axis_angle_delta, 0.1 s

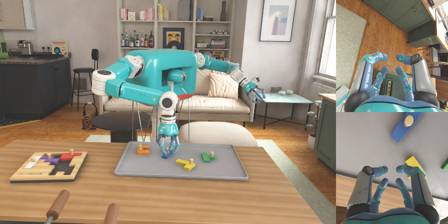R 484 -415 76, 0 0 -100, 96 29 0, 29, tips 0 -21 123, 21 0 123, 0 21 123, -21 0 123. L 497 371 178, 75 16 -65, 60 27 76, 30, tips 0 22 123, 22 0 123, 0 -21 123, -21 0 123. Base. Camera 1205 -1142 533, -68 68 -27, 71 71 2

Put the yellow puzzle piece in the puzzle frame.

right position: 4.2 4.0 -0.6; rotation: -0.06 -0.02 1.00 6.5; gripper: 2.9; thumb: 0.0 0.0 0.0; index: -0.1 0.0 0.0; middle: 0.0 0.0 0.0; ring: 0.1 0.0 0.0
left position: 0.0 0.0 0.0; index: 0.0 0.0 0.0; middle: 0.0 0.0 0.0; ring: 0.0 0.0 0.0
base: 0.0 0.0 0.0
